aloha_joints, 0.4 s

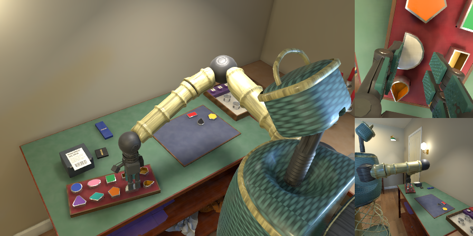R joints 99 16 67 107 93 68 21, 620 109 67, 0 0 -100, 93 -37 0, 41. Torso joints 643. Camera -117 576 1156, 55 -53 -65, -67 -75 4
[1.732, 0.285, 1.166, 1.875, 1.619, 1.185, 0.359, 0.37, 0.643]

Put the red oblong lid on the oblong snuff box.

[1.762, 0.467, 1.147, 1.910, 1.631, 1.197, 0.181, 0.33, 0.643]
